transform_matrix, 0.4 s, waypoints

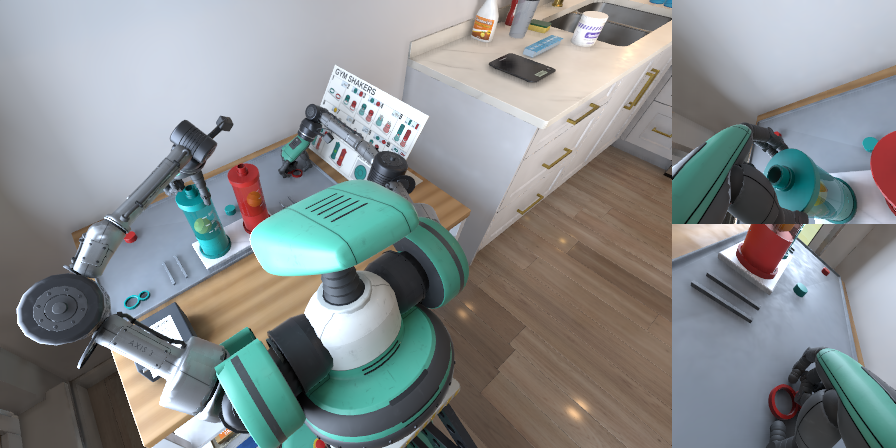R 700 -245 2, 0 0 -100, 11 99 0, 30, tips 16 16 107, 16 78 108, 7 43 74, -10 41 66, -22 39 59. L 568 112 223, 1 -1 -100, -91 -42 0, 71, tips 14 -4 125, 23 -90 126, 6 -91 125, -10 -43 56, -22 -42 50. Base. Camera -116 193 786, 53 -39 -75, -61 -79 -2
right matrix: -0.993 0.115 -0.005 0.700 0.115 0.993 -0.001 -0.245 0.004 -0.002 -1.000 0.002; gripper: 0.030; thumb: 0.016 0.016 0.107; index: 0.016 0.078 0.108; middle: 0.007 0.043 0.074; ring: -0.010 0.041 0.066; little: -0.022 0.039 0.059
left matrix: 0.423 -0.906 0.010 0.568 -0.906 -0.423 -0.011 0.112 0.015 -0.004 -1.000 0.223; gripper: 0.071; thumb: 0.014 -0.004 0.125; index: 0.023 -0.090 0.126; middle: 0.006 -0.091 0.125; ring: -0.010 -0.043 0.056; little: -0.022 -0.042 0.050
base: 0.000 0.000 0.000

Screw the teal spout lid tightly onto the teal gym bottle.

right matrix: -0.993 0.116 -0.007 0.701 0.116 0.993 -0.002 -0.246 0.006 -0.003 -1.000 0.000; thumb: 0.017 0.016 0.107; middle: 0.006 0.043 0.074; little: -0.021 0.039 0.059
left matrix: 0.105 -0.994 0.000 0.567 -0.994 -0.105 -0.009 0.112 0.009 0.001 -1.000 0.218; gripper: 0.057; thumb: 0.015 -0.037 0.121; index: 0.022 -0.074 0.126; middle: 0.006 -0.075 0.123; little: -0.021 -0.041 0.051
